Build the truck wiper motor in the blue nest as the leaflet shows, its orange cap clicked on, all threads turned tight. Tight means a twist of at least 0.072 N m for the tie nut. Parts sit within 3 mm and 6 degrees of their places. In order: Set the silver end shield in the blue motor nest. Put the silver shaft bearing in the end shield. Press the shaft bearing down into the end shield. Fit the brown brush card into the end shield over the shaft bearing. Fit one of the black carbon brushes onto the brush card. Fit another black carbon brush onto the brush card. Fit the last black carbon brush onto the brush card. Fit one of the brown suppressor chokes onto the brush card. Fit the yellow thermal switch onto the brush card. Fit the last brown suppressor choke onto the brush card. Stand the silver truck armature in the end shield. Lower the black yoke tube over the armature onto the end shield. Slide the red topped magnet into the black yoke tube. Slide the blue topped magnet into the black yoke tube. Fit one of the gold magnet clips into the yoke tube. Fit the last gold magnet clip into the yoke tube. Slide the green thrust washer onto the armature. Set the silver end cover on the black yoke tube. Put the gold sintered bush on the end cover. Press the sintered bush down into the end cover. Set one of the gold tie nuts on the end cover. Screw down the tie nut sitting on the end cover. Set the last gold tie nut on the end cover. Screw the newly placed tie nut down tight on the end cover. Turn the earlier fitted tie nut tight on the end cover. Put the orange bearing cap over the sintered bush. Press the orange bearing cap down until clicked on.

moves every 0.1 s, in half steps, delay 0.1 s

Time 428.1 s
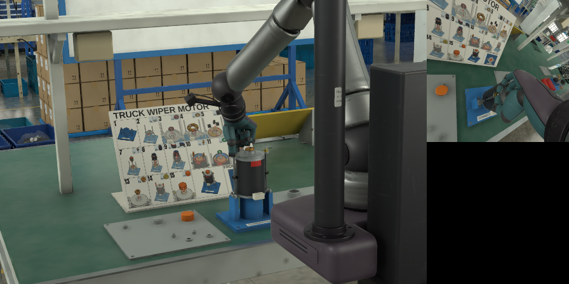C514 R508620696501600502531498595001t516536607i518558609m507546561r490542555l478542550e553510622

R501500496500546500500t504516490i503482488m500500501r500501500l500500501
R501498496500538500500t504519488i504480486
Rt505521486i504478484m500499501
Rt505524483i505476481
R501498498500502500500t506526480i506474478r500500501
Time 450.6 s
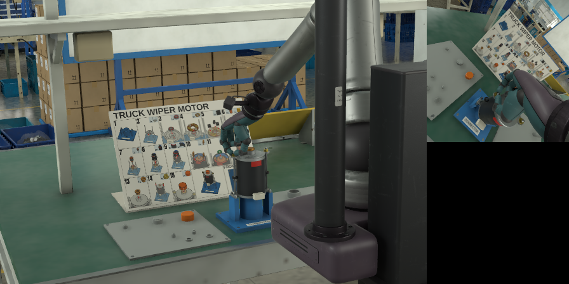C514 R508620696499600501442498581000t516537606i518558609m507544567r490540559l479540554e569509624

R505502497500548500500
R505500497499550498500m500501498r499501499l500501498
R505500497499550498500
R505500497500550500500
R506500498502548499500t509526480r500502499
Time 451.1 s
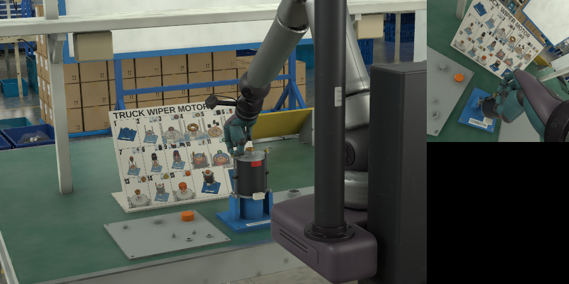C514 R508620696499600501474499597000t513537606i519558608m507544563r490542556l478542551e547507612

R506500498502534499500
R506500498501520498500
R504500499
hold
R501500498500500500500
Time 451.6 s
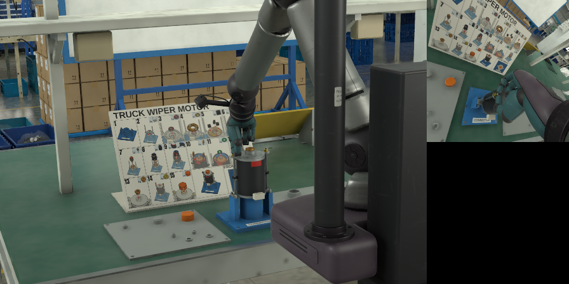C514 R509620696500600502497498600000t514537606i518557608m507545563r490543556l478542551e538509607

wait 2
Rt506517489i504482488
Rt501503498i501496498
Rt500498500i500502500
Rt500496500i499504500
Rt500494501i499506500m500500502r500499501l500499501
Rt502495501i499505500m500499506r500499502l501497503
Rt503498500i500502499m500498507r500498506l500499504
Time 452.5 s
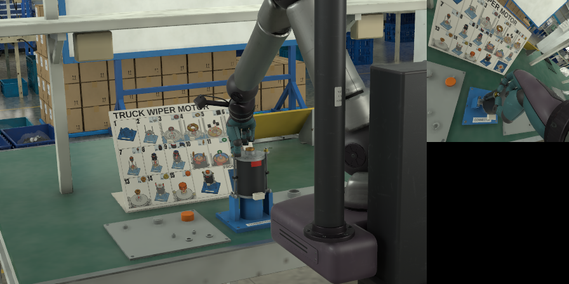C514 R508620696500600502497498600005t514533606i518561608m507545563r490543556l478542551e537509607

Rm500499507r500499504l500499503
Ri500499500m500500505r500499507l500500505
R504496499r500499505
Rr500499503l501500504
Rm500501501r500500501
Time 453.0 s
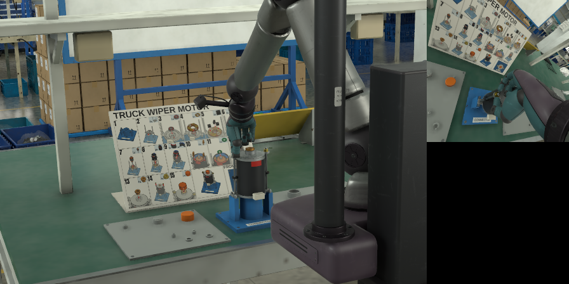C514 R508620696500600502497498600007t517531606i518563608m507543573r490541565l478539558e537509607

R502498499r500500501
hold
hold
hold
R502498499500482500500
R502498499500464500500
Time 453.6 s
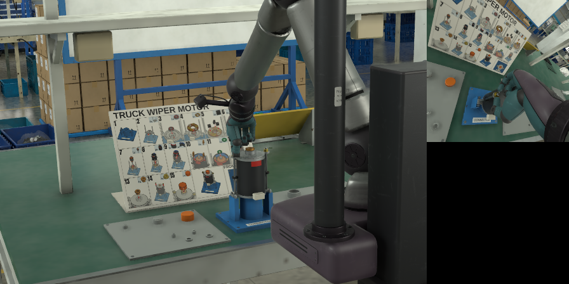C514 R508620696500600502497498600007t517531606i518563608m507544574r490540566l479539560e538509607

R504498501500452500500e562490531
R504498501501450502500
R502498499501450502500e584496544
R502496499500450500500
R502496499500450500500e597508553
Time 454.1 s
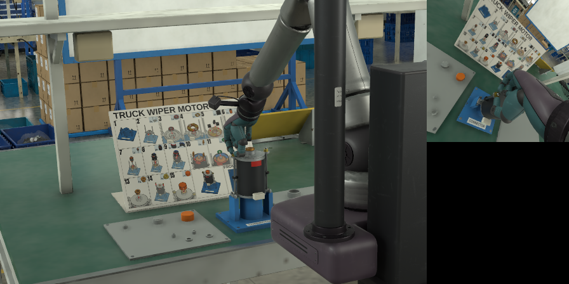C514 R508620696500600502462498592007t517531606i518563608m507544574r490540566l479539560e551507614

R502498499500450500500
R500498500501450502500e599522554
R500496500501454502500
R501498502501470502500
R502500499
